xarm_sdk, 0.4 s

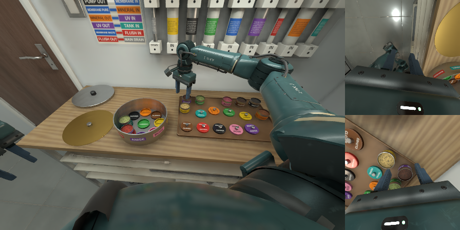R 544 -312 906, 0 0 -100, 96 26 0, 64. L 383 265 950, 0 0 -100, 71 -70 0, 36. Base. Head -26 44. Camera 103 -36 1251, 64 -31 -70, -44 -90 0
right.set_servo_cartesian([544.2, -311.7, 906.1, -179.9, -0.3, 105.2])
right.set_gripper_position(492)
left.set_servo_cartesian([382.7, 264.7, 949.7, -180.0, 0.4, 45.3])
left.set_gripper_position(275)
base.move(0.0, 0.0, 0.0)
head.move(-26.1, 44.2)

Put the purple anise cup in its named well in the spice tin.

right.set_servo_cartesian([553.0, -345.9, 894.0, -180.3, 0.0, 102.8])
left.set_servo_cartesian([382.7, 264.8, 949.7, -180.0, 0.4, 45.3])
base.move(-0.1, 0.0, 0.0)
